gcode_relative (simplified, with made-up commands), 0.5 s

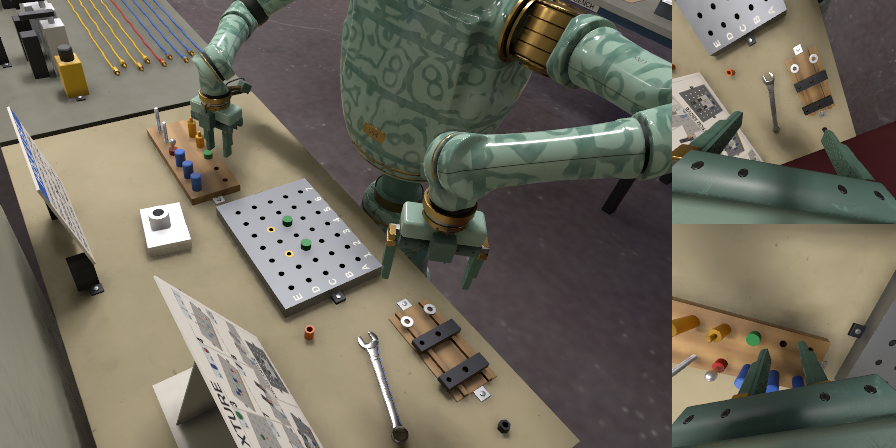R 332 -307 937, 0 0 -100, -32 95 0, 38. L 386 332 1106, -1 1 -100, -65 76 1, 110. Base. Camera 871 563 1681, -54 -47 -69, -72 68 10

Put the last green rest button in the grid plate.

T1 G91 G1 X-1.1 Y-41.8 Z-17.7 A-0.1 B0.1 C1.2 S38.4
